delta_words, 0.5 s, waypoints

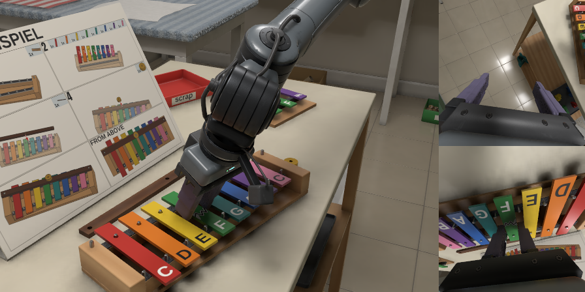R -28 421 618, -31 91 29, -68 0 -73, 29. L 362 310 449, -39 91 -17, -49 -5 87, 94. Base. Camera 474, 1 47 88, 100 -2 0

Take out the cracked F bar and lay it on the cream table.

R right 0 tipaway 0 close 29 L right 0
